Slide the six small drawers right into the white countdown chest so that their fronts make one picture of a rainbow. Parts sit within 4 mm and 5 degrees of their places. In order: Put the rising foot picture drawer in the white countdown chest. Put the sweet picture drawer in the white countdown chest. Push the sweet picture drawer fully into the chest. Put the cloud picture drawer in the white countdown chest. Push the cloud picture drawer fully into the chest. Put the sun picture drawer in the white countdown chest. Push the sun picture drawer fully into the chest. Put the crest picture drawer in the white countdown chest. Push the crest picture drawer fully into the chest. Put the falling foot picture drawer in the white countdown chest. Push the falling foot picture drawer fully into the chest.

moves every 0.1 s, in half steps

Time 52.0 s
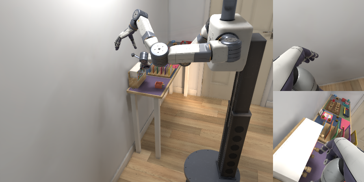C532 R497720682474596512539499592050t514502624i514591626m506543574r490540566l479539560e582677640 L476627586500600500599500487096t515512623i521394624m504394625r487393622l472396602e524612510

hold
Ri501500500
hold
hold
R524506493
R551512485500498500500i501499500
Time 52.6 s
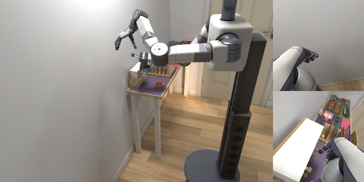C532 R498720682474596512539499592050t514502624i515591626m506543574r490540566l479539560e583677639 L476627586500600500599500487096t515512623i521394624m504394625r487393622l472396602e524612510

R586528476499496503500
R604538473500494504500i499500500e619546503
R618548472501492506500e634540504
R616550473501490506500e636530500
R612552475500492504500e631520496
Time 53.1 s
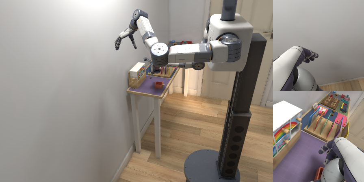C532 R522729675469595511534500594050t514502624i515591626m506543574r490540566l479539560e612687640 L476627586500600500599500487096t515512623i521394624m504394625r487393622l472396602e524612510

R606554476502492503500e621510493
R580552482e590502492
R551546489501496502500
R522530494
R508514498
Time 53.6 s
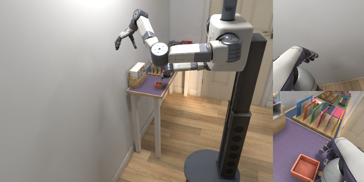C532 R540740671467594510530500595050t514502624i514591626m506543574r490540566l479539560e631688638 L476627586500600500599500487096t515512623i521394624m504394625r487393622l472396602e524612510

hold
hold
hold
R499522498500502500500t501505500i501496500
R501542497
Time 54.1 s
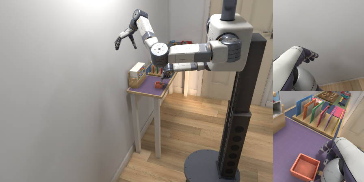C532 R540742671467594510530500595048t515503624i515590626m506543574r490540566l479539560e631689638 L476627586500600500599500487096t515512623i521394624m504394625r487393622l472396602e524612510

R500544496t500505500i500496500
R499530498t500504500i500496500
R500516500t500504500i500496500
R500506500t500504500i500496500
Rt500504500i500496500
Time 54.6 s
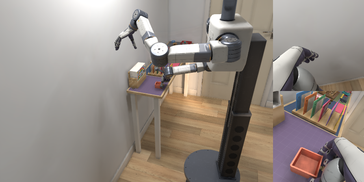C532 R540749671467594510531500595038t515510624i515583626m506543574r490540566l479539560e630689636 L476627586500600500599500487096t515512623i521394624m504394625r487393622l472396602e524612510

Rt500504500i500495500
Ri500496500
Rt500502500
Rt501508499i501491499m500500498r500500499l500500498
Rt501515498i501485498m500500497r500500497
Rt501517498i502483498m500500497l501500497
R499496503t501519497i502482497m500500497r500500497
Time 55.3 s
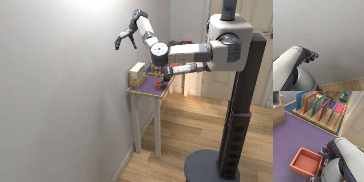C532 R540749671467594510531500595033t515514624i515579625m506543572r490540564l479539558e630689636 L476627586500600500599500487096t515512623i521394624m504394625r487393622l472396602e524612510

R495478507i502482497m500500497r500500497l501500497
R489460518500502500500i501482497m500500497
R474448543500504500500m500500497r500500497l500500498e477492529
R461448568501506502500m500500497l500500498
R448450587502508503500m500500497r500501497l500500498
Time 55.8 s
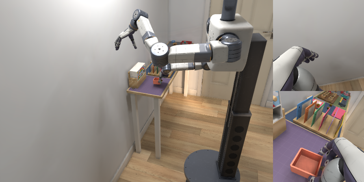C532 R535740679467594512533500594032t515514624i515579625m507543567r490540559l479539554e626688641 L476627586500600500599500487096t515512623i521394624m504394625r487393622l472396602e524612510

R445456594500510504500
R442460593502510503500m500501498l500501498
R442466584502508503500
R448476562m500501498r499501499e438478529
R458486543501504502500e452480521
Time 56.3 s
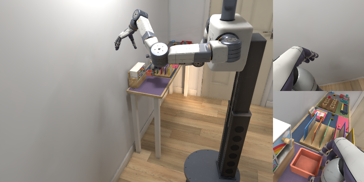C532 R521730700465593515539500592032t515514624i515579625m507544563r490541557l479540552e609683648 L476627586500600500599500487096t515512623i521394624m504394625r487393622l472396602e524612510

R476494518r499501499l500501499
hold
hold
R500500500
R500500500
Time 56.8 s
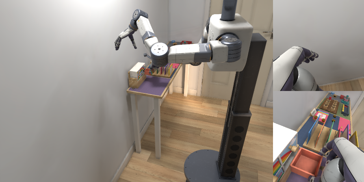C532 R518730702465593515540500592033t515514624i515579625m507545563r490542556l478541551e605682650 L476627586500600500599500487096t515512623i521394624m504394625r487393622l472396602e524612510

R496500500
R491502500500498500500
R484502504
R481500506
R477500508
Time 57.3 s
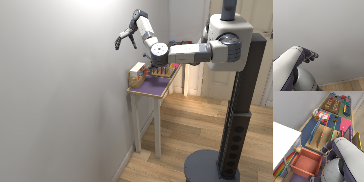C532 R515730703465592515539500592033t515514624i515579625m507545563r490542556l478541551e603681650 L476627586500600500599500487096t515512623i521394624m504394625r487393622l472396602e524612510

R474500510
R470500512
R468500513
R472502511
R474500510
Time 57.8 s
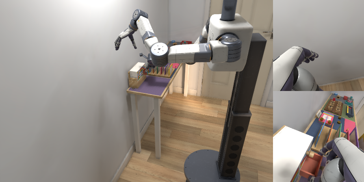C532 R508730706465593515540500592033t515514624i515579625m507545563r490542556l478541551e595678650 L476627586500600500599500487096t515512623i521394624m504394625r487393622l472396602e524612510

R481500506
R490500503
R498500501
hold
hold
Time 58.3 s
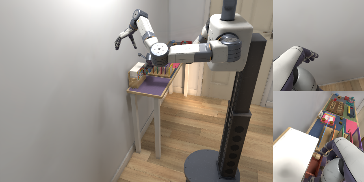C532 R506730707465593515539500592033t515514624i515579625m507545563r490542556l478541551e592677650 L476627586500600500599500487096t515512623i521394624m504394625r487393622l472396602e524612510

hold
R498502501t500514498i502486498r500501500
Rt500505500i501495500
Rt500499500i500501500r500499500
Rt500497500i499503500r500499500
R502502499t500495500i499505500
